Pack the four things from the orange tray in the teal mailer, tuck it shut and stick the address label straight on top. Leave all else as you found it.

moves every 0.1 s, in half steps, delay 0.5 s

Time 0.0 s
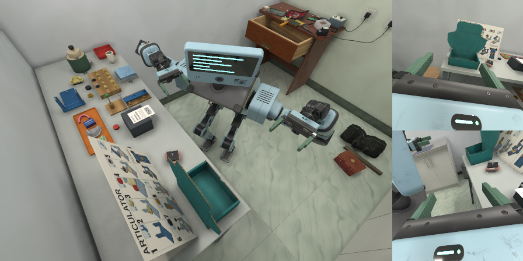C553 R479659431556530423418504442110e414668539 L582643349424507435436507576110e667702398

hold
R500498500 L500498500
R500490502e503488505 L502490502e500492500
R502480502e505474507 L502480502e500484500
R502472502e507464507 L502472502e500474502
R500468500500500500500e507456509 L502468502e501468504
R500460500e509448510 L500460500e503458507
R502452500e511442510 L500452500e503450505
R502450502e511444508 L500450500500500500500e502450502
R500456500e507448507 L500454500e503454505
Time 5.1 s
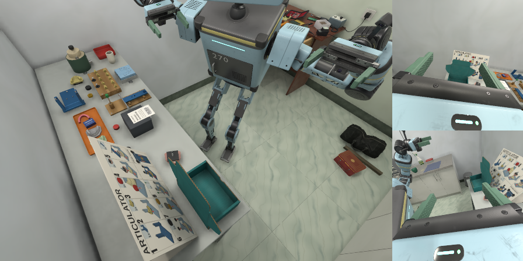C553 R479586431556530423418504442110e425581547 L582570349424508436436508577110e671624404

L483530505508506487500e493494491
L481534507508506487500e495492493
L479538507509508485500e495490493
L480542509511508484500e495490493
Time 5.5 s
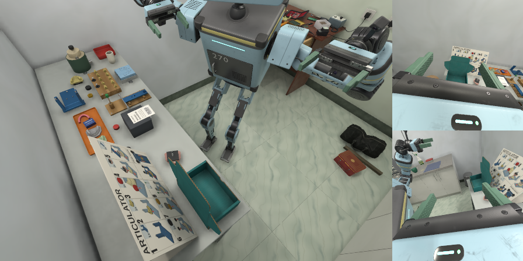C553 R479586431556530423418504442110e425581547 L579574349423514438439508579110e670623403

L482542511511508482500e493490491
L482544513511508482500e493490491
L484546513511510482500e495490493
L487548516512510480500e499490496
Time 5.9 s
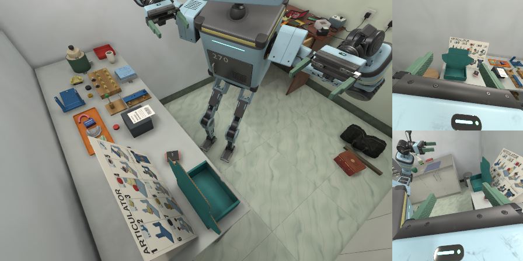C553 R479586431556530423418504442110e425581547 L575582351422525443443509582110e669622402

L491546517512508480500e499490496
L495546517512510480500e497488495
L497546518512510478500e499486496
L499546518512508478500e497490493
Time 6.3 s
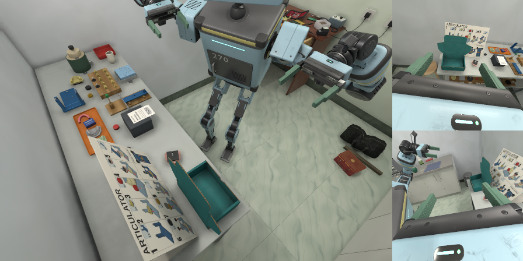C553 R479586431556530423418504442110e425581547 L571591353423541451450509586110e667620400

L501542518512508480500e495490493
L505542519511508482500e498492498
L507538519511508482500e502490498
L509538520511508482500e497492495
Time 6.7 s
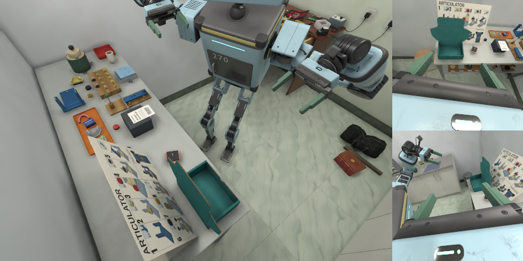C553 R479586431556530423418504442110e425581547 L569602357427556460458509590110e667618399

L509534518511508484500e500492498
L512532516511508486500e502492498
L513526516509506485500e500494498
L512524514508506487500e498496498
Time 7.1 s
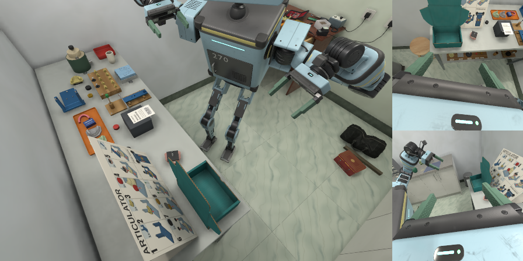C553 R479586431556530423418504442110e425581547 L570612361436571471465507594110e666615398

L510520514508506489500e500496498
L511518510506504491500e502496500
L509514510505502493500e500496500
Re502498500 L507510509505502493500e500494500
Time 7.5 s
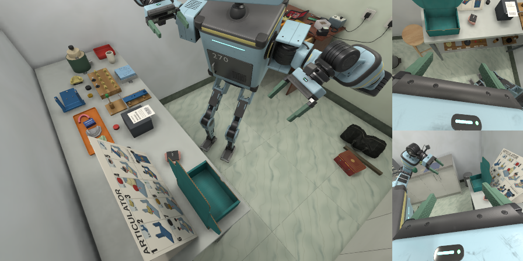C553 R479586431556530423419504442110e425581547 L572619365443579479471504596110e666613399

L505508507503502494500
L504504503
hold
L500502500
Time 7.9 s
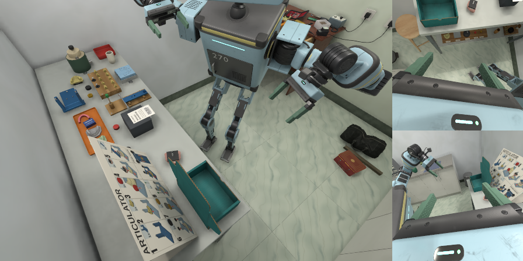C553 R479586431556530423418504442110e425581547 L574623367449585485474501597110e666613399

hold
hold
hold
hold
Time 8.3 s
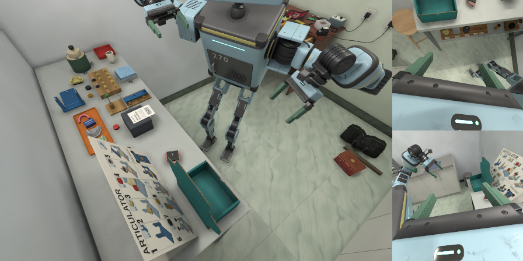C553 R479586431556530423419504442110e425580547 L575624369451586487475500597110e667612399

R498500502
R493502503502502500500
R489502504502502502500
R485504508502502502500
R480506511504504503500
R476508512504506503500
R473510514503506505500
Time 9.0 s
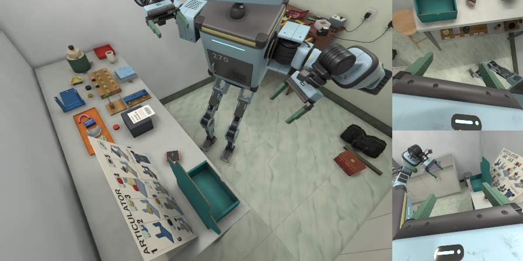C553 R479586431556530423418504442110e425581547 L575624369451586487475500597110e667612399

R471512515505506505500
R467512517507506505500e507510521
R464514518508506503500e506514523
R462516522508506503500e504520523
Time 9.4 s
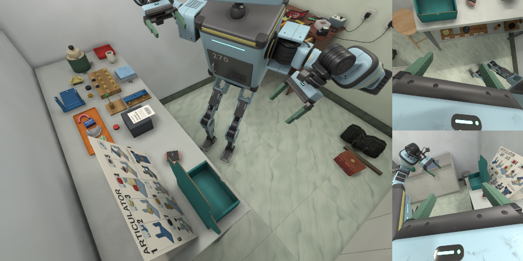C553 R475587433553533422417503445110e425583550 L575624369451586487475500597110e667612399

R462520522508508503500
R462522522510508504500
R462524524512508504500e501526518
R464526522512508504500e501526518
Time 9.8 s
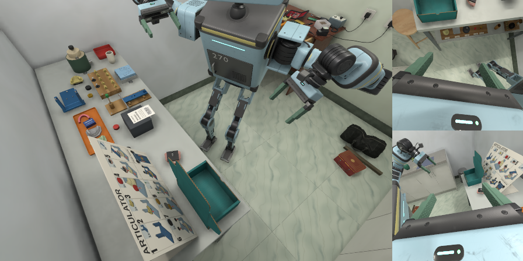C553 R469589436549537421415503448110e426585554 L575624369451586487475500597110e667612399

R464530522512506504500e500528514
R464532520512506502500e496534510
R466532521512506502500e495536505
R470534519514506502500e495530503
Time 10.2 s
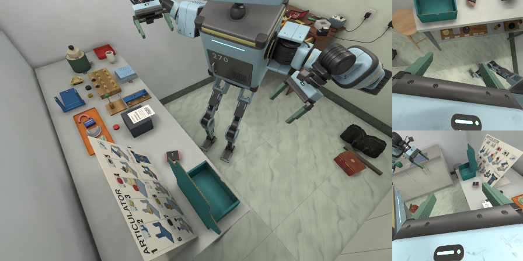C553 R461593441544542421412504453110e426591558 L575624369451586487475500597110e667612399

R473536516515506505500e494526499
R475536514515506505500e491530492
R478536512515504505500e489530490
R478534509515504505500e488526486
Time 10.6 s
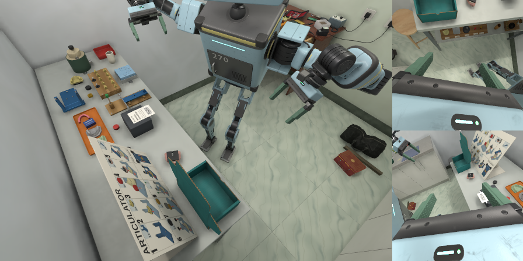C553 R452599446539550422409506458110e426598561 L575624369451586487475500597110e667612399

R481534507515504505500e486524486
R483532505515504507500e487522482
R483528503515504507500
R485528504517504507500
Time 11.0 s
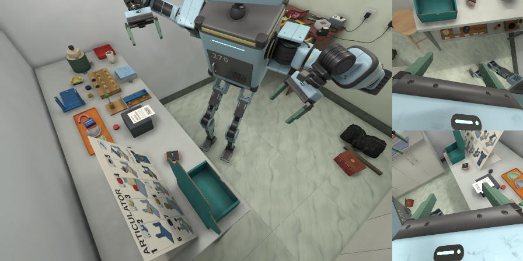C553 R446607450534559427407508463110e425605561 L575625369451586487475500597110e667612399

R485526504515502509500
R486522502515502509500e491508480
R488518502515504509500
R488516500513504508500
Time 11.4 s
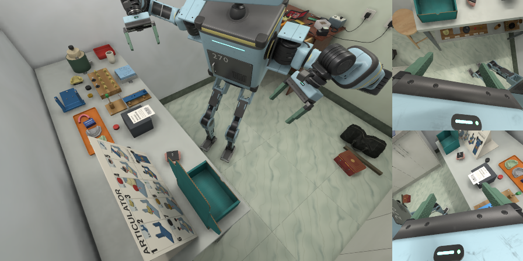C553 R442614452530568433406508467110e422610558 L575624369451586487475500597110e667612399

R488516500511504508500
R490510500509504510500
R492508501509504508500 L500498500
R492508501509502508500
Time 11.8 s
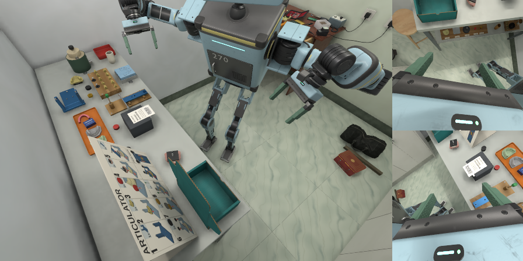C553 R438620453523578441405506470110e419613552 L575624369451586487475501597110e667611399

R492506501507502505500
R494504501505502505500e498486502
R496502501
Re503480509
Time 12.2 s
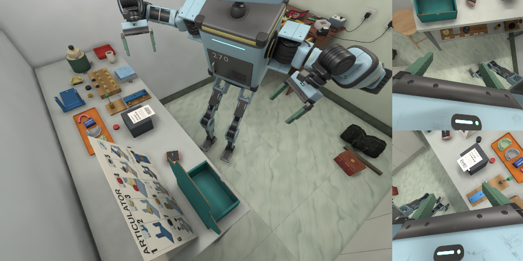C553 R436623453517583447404503473110e417615548 L575624369451586487475500597110e667611399

Re503484507
hold
hold
R500502500
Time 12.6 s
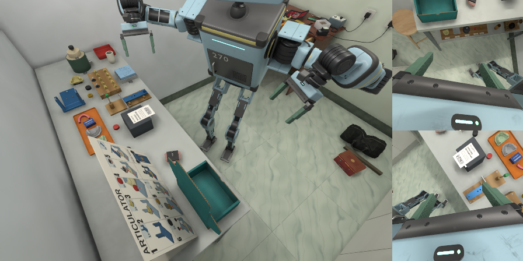C553 R434624453512587451403500475110e417615546 L575624368451586487475500597110e667612399

hold
B502503500
B507507500
B512512500
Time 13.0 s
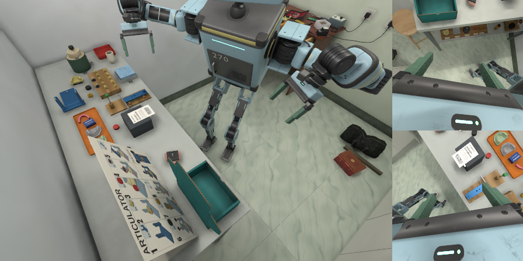C553 R434624453512586451403500475110e417613547 L575624369451586487475500597110e667612399

B517517500
B521522500
B525526500
B528529500
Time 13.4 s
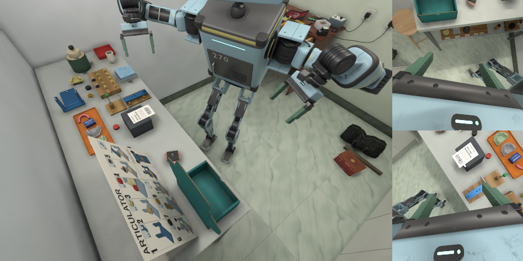C553 R434624453513586451403500475110e417613547 L575624368451586487475501597110e667612399

B530531500
B532534500
B534536500
B535536500
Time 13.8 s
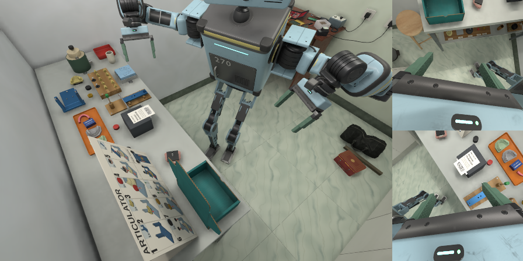C553 R437624442513586451403500475110e420613537 L578624357451586487475501597110e669612389

B535536500
B535536500
B533534500
B531532500
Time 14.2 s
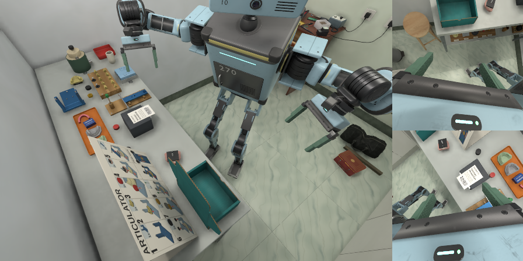C553 R442624422513586451403500475110e425613519 L583624338451586487475500597110e674612371

B529530500
B526527500
B522523500
B518518500
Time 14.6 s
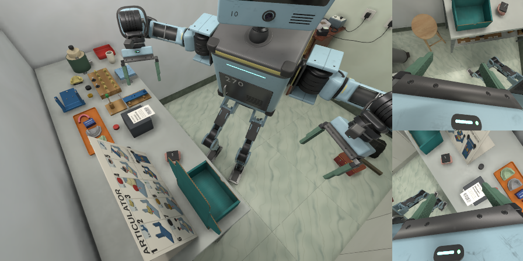C553 R449624398512587451403500475110e432613492 L590624313451586487475500597110e681612344

B513514500
B508509500
hold
hold
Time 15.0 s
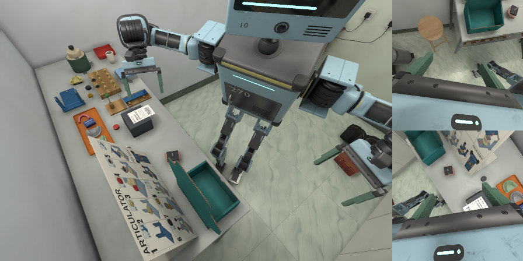C553 R453624383512587451403500475110e435613479 L594624299451586487475500597110e685612331

hold
hold
hold
R486504498500512500466
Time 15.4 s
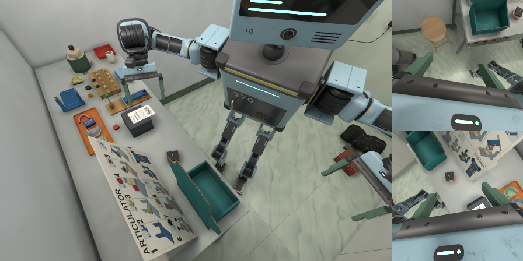C553 R455624376512587452403500475110e438613470 L596625291451586487475500597110e687612322

R472508499500524500500
R462512500500532500500
R454514496500536500500
R450514496500540500500
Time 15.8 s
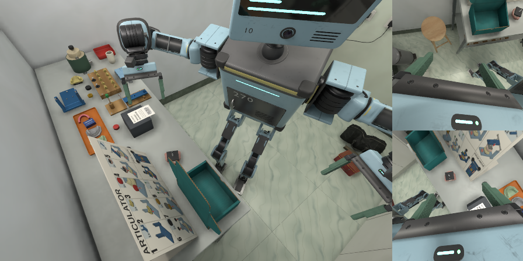C553 R454624377513586451403500475110e438613471 L596624292451586487475500597110e687612323

R448514497502542500500
R447514499502542500500
R449514500500542500500
R449516500500542500500
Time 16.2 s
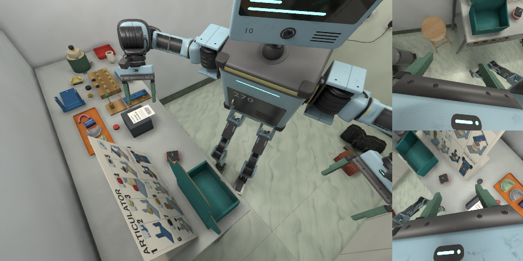C553 R448626377503586450400500494076e438613472 L596624292451586487475500597110e687612323

R449516500500542500500
R449516500500542500500
R449514500500542500500
R449514502502544500500
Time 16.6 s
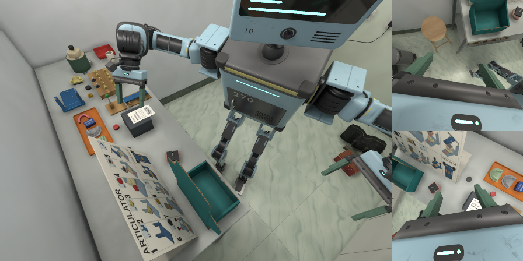C553 R436629376488587452403500525076e438613472 L596624292451586487475500597110e687612323

R449516502502542500500
R449516502500542500500
R449516502500542500500
R449514502500542500500
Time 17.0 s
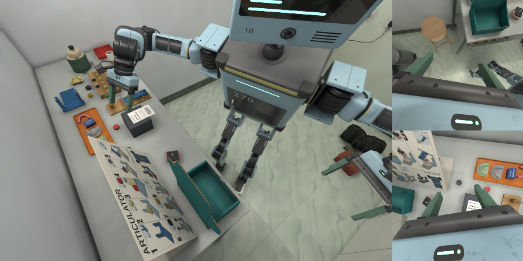C553 R424633376472587459419501558076e437615470 L596624292451586487475500597110e687612323

R451514502500542500500e493502468
R451516504500542500500
R451516502500542500500
R451516502502542498500
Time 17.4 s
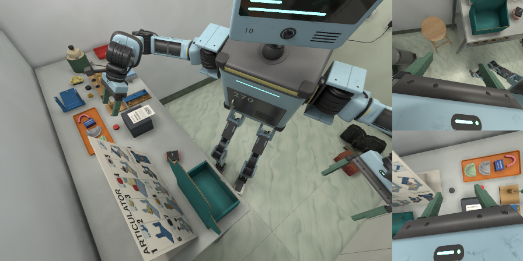C553 R414636377462587469438501579076e436616466 L596624292451586487475500597110e687612323

R451516502500542500500
R451516504500542500500
R453516504500542500500
R455516503500542500500
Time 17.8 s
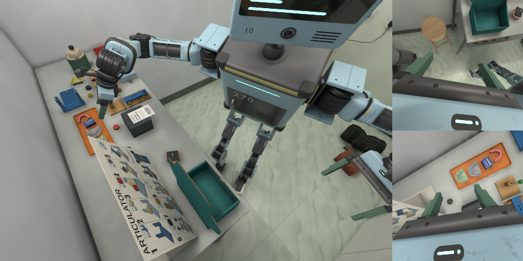C553 R401640378454588485471501596076e434618458 L596624292451586487475500597110e687612323

R457520503500542500500
R461522502500542500500
R467526503500542500500
R473530504500542500500
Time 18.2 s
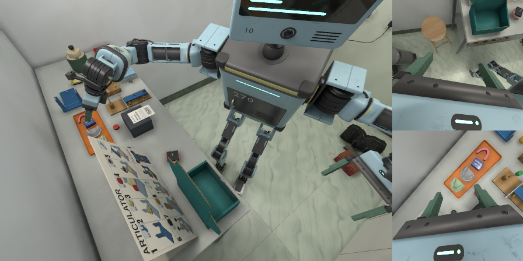C553 R392643379452588499499501600076e433619451 L596624292451586487475500597110e687612323

R479532505502542500500
R485536504502542500500
R489540502500542500500
R493544503500540500500
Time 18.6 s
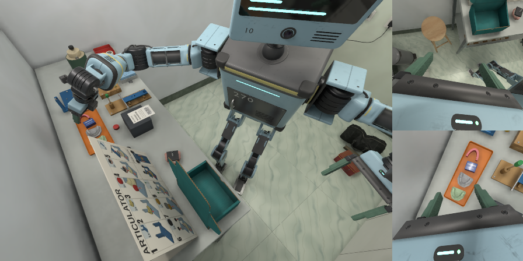C553 R383648379455588514531501595076e433621442 L596624292451586487475500597110e687612323

R497542504500536500500
R502536502500532500500
R502530502500526500500
R502518500500514500500
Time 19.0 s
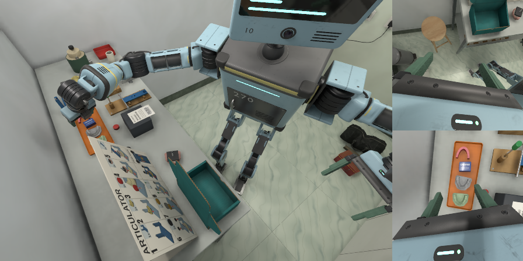C553 R378656380463588530563500578076e434624430 L596624292451586487475500597110e687612323

hold
hold
hold
hold
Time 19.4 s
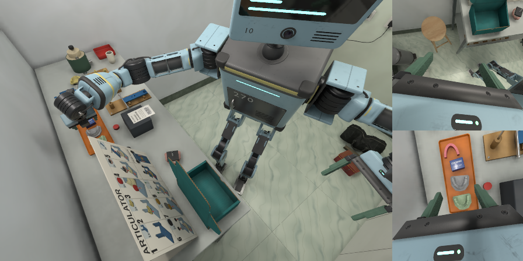C553 R378664381471588537579500562076e435626425 L596624292451586487475500597110e687612323

R486512522500494502497
R472524544502490502500
R462532559504488503497
R459534562504486503500
R459536564503484505497
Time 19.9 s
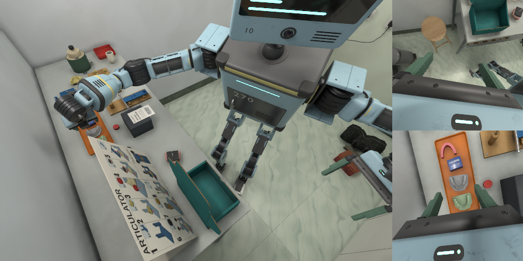C553 R378665381473588538581500559076e435627423 L596624292451586487475500597110e687612323

R459536564503484505500
R457536566503486505497
R457536564503486505500
R465542553504488503497
